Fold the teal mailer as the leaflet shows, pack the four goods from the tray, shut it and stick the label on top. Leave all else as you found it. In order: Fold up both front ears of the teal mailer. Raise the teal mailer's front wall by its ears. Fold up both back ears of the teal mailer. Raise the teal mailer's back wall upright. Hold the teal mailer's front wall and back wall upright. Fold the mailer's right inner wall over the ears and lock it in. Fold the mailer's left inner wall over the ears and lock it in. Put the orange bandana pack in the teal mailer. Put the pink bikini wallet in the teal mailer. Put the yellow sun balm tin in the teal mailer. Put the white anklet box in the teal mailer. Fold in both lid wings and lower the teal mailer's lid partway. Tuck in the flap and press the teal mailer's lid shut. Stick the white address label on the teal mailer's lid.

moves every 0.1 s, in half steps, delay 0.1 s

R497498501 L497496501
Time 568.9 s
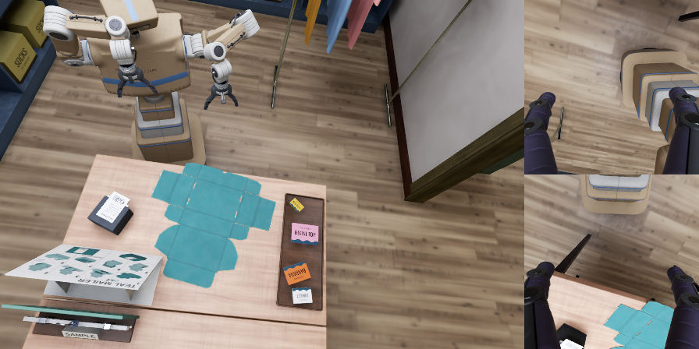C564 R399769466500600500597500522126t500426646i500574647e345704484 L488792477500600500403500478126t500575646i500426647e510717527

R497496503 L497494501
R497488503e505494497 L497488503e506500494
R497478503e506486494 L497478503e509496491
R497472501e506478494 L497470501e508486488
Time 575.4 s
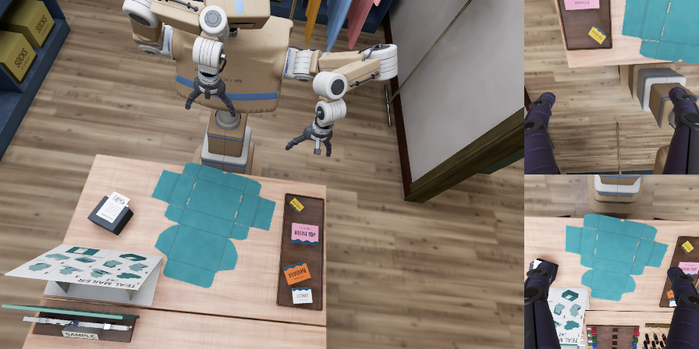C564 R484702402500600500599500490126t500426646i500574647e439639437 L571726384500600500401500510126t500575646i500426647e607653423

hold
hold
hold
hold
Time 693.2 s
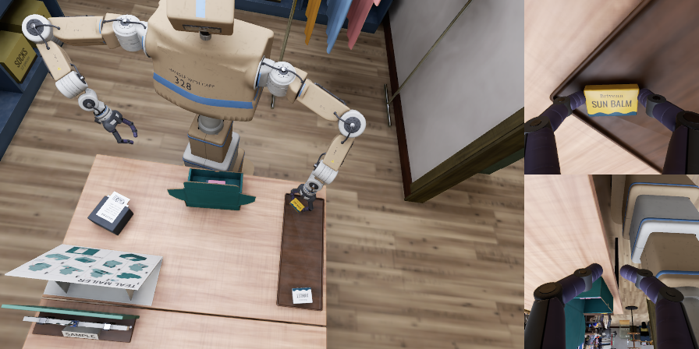C564 R396791423548587487526500597019t500482646i500517647e334705473 L584818368492599493569500428057t500537646i500464646e606707406

L450426511
L417444514500498500500
L389466518502496501500
L375478520
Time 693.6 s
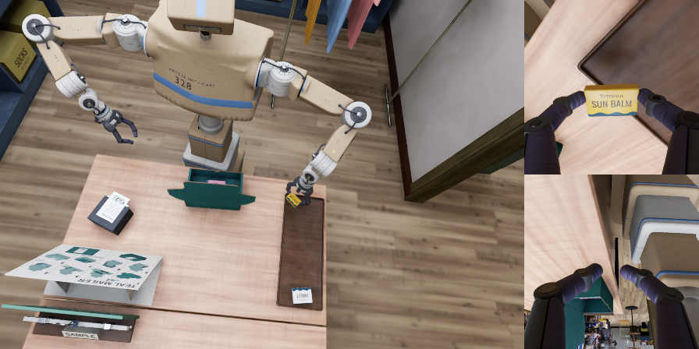C564 R396791424548587487526500597019t500482646i500517647e334705473 L573804370492599492570499428057t500537646i500464646e608704409

L372480523502498501500
L374480523500496500500
L373478525500496500500
L376480524
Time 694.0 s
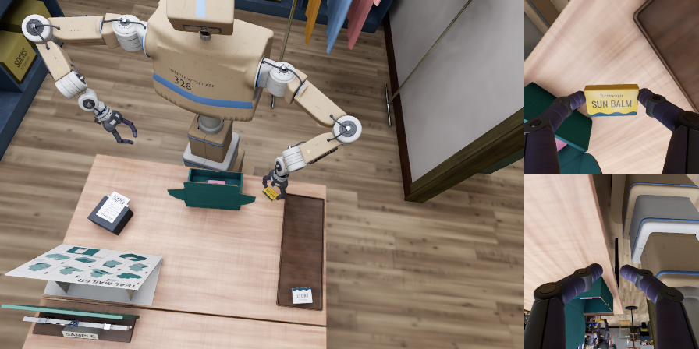C564 R396791423548587487526500597019t500482646i500517647e334705473 L546800374493599492571499430057t500537646i500464646e596704392

L374480523502496501500
L377482522e368494428
L375482521499496502500e358490444
L375486521499496502500e355488462
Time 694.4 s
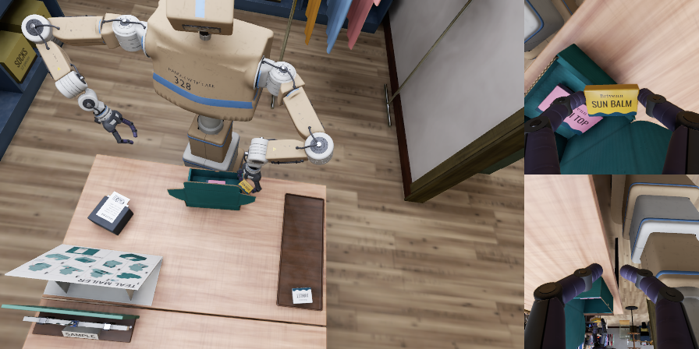C564 R396791423548587487526500597019t500482646i500517647e334705473 L519796379493600493573500431057t500537646i500464646e570704373

L379490521e360482478
L403496514499498502500e388486494
L429502510
L465502505501498503500
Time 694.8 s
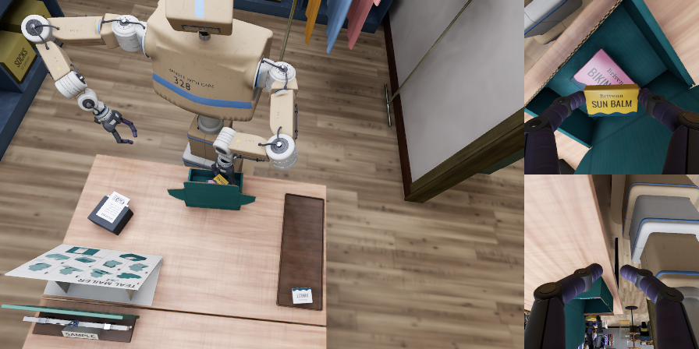C564 R396791423548587487526500597019t500482646i500517647e334705473 L493795382494599492574499433057t500537646i500464646e540701368

L491500503
hold
hold
hold
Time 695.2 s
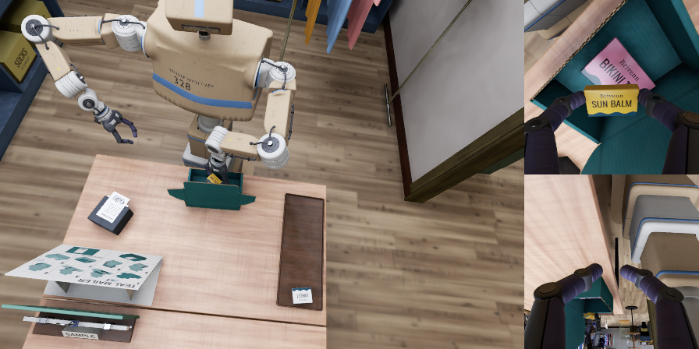C564 R396791423548587487526500597019t500482646i500517647e334705473 L488795383493599492575500434057t500537646i500464646e536702368

hold
L504498501
L506498500
hold
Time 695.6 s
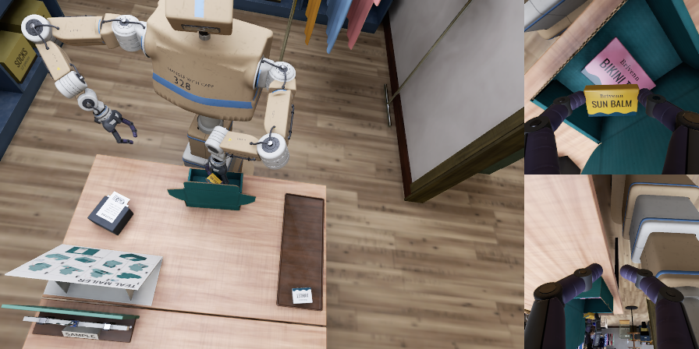C564 R396791423548587487526500597019t500482646i500517647e334705473 L488795383493599492575500434057t500537646i500464646e536702368

hold
hold
L501514490
L499532478498502499500
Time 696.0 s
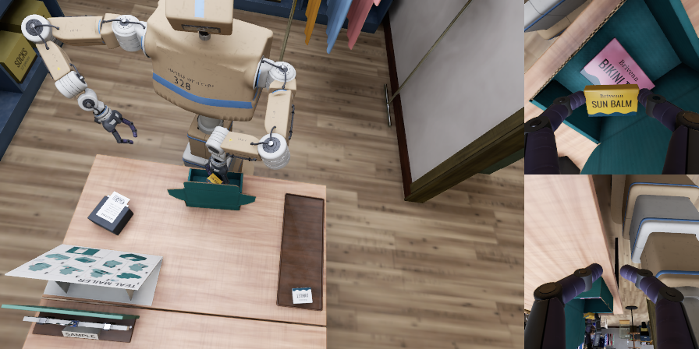C564 R396791423548587487526500597019t500482646i500517647e334705473 L488795383493599492575500434057t500537646i500464646e536702368

L500546481
L499554489
L501556496
L504550501
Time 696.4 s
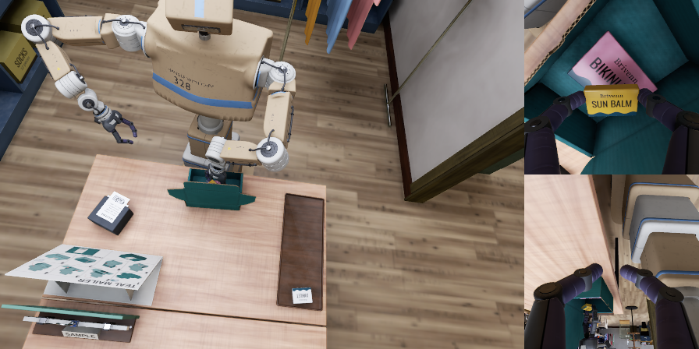C564 R396791423548587487526500597019t500482646i500517647e334705473 L487805379493599492574500433057t500537646i500464646e536709369

L502540501
L502524501
L504510501
L501502503
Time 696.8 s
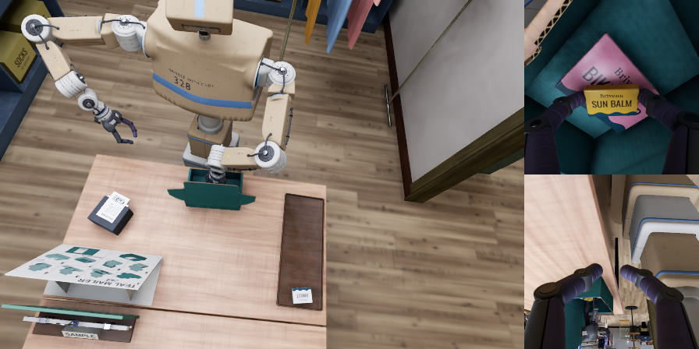C564 R396791423548587487526500597019t500482646i500517647e334705473 L488815378493599492574499433057t500537646i500464646e536716370

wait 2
Lt500492499i500512498
Lt500497500i500504500
Lt500501500i500499500
L504492501t500503500i500497500
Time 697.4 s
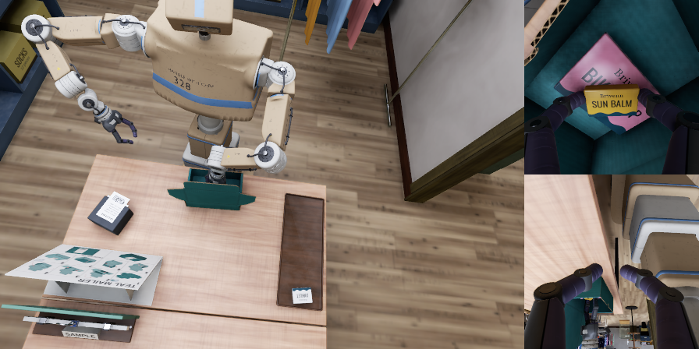C564 R396791423548587487526500597019t500482646i500517647e334705473 L487815378493599492574500433057t500538646i500464646e536716370

L504470501t500505500i500495500
L501444503t500507500i500493500e501458492
L501426509t500504500i500495500e499444491
L509420516
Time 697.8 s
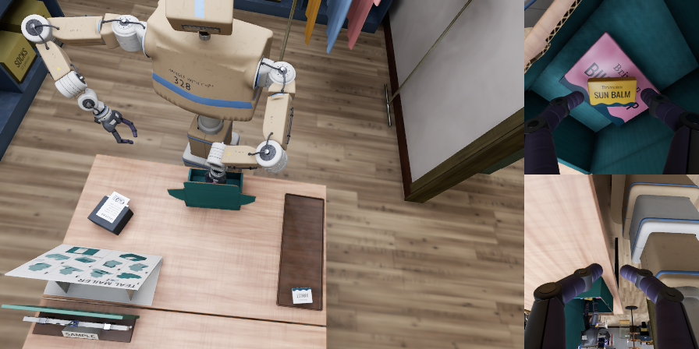C564 R396791423548587487526500597019t500482646i500517647e334705473 L488809378493599492574500433067t500543646i500459646e536712369

L542434518497490501500
L581458516494480504500
L604478503494472506500
L618490489491468508500
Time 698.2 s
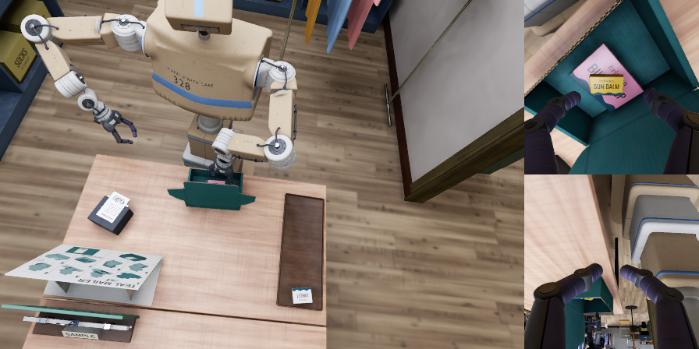C564 R396791424548587487526500597019t500482646i500517647e334705473 L496795382492599488579500439072t500545646i500456646e544703368

L620496477489468507500e629494530
L617498472488468504500e629498543
L616500463489468503500e631506563
L614502456489468503500e626506578
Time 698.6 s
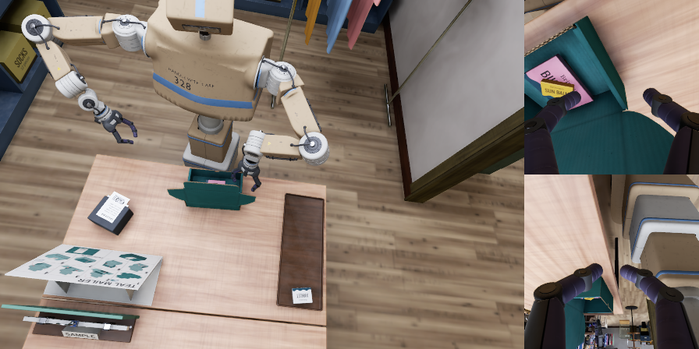C564 R396791423548587487526500597019t500482646i500517647e334705473 L521794377490597479591500459072t500545646i500456646e572702374

L608504449488468504500e608504587
L606506441487466502500e590508583
L602508433485468501500e564506574
L595508430485468501500
